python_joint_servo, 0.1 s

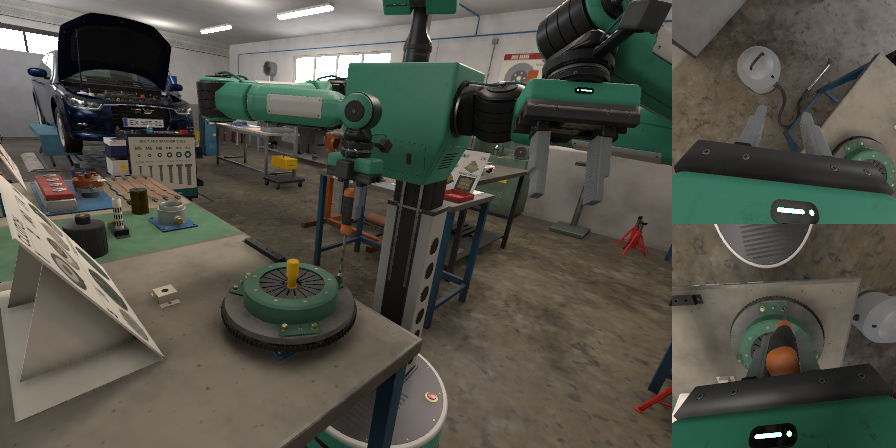R joints 86 8 -91 115 -94 91 -75, 383 74 237, 1 -1 -100, -4 100 -1, 29. L joints 64 81 -45 126 71 -97 -116, 503 456 384, 43 21 -88, 42 -91 0, 45. Torso joints 732. Base. Camera 948 489 445, -74 -59 -33, -64 76 9
right.servo_j([1.500, 0.136, -1.581, 2.008, -1.649, 1.595, -1.313])
right.gripper.move(0.029)
left.servo_j([1.118, 1.415, -0.782, 2.199, 1.244, -1.687, -2.028])
left.gripper.move(0.045)
torso.move(0.732)
base.move(0.000, 0.000, 0.000)

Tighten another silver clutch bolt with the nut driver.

right.servo_j([1.485, 0.133, -1.568, 2.002, -1.656, 1.605, -0.841])
right.gripper.move(0.000)
